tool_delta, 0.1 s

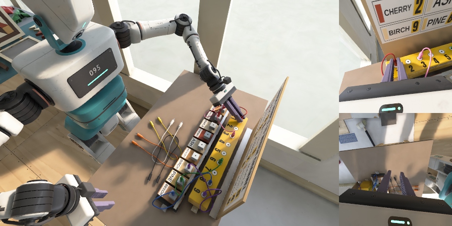R -231 616 115, 19 96 18, -67 0 74, 33. L 303 690 472, 60 58 -56, -68 0 -73, 12. Base. Camera 788, -3 80 60, 100 4 0

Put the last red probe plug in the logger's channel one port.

R499498501500500500500 L490498509501497500488 B500500500
